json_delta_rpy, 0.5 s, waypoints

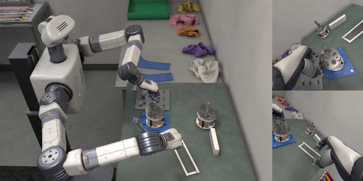R 559 -375 183, 0 31 -95, 82 54 18, 38, tips 14 20 125, 24 73 125, 6 73 125, -10 40 66, -22 39 60. L 490 -57 123, 1 0 -100, -98 -20 -1, 35, tips 15 -13 126, 16 -82 127, 6 -45 90, -10 -41 66, -21 -39 59. Camera 495 -1081 1069, -6 76 -65, 100 4 -4

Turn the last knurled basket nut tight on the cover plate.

{"right": {"position": {"x": -0.8, "y": 0.7, "z": -0.6}, "rotation": {"roll": 0.0, "pitch": 0.0, "yaw": 0.1}, "thumb": {"thumb_x": -0.5, "thumb_y": -0.5, "thumb_z": -0.5}, "index": {"index_x": 0.1, "index_y": 0.2, "index_z": 0.0}, "middle": {"middle_x": 0.0, "middle_y": 0.6, "middle_z": 0.1}, "ring": {"ring_x": 0.0, "ring_y": 0.1, "ring_z": -0.1}, "little": {"little_x": 0.7, "little_y": 0.5, "little_z": -0.6}}, "left": {"position": {"x": 0.0, "y": 0.1, "z": -0.6}, "grip": 1.00, "thumb": {"thumb_x": 0.0, "thumb_y": 25.0, "thumb_z": -2.6}, "index": {"index_x": 8.5, "index_y": -24.5, "index_z": -3.2}, "middle": {"middle_x": -0.5, "middle_y": -61.9, "middle_z": 36.3}, "ring": {"ring_x": 0.0, "ring_y": -0.1, "ring_z": -0.8}, "little": {"little_x": 0.2, "little_y": 0.0, "little_z": 0.1}}}
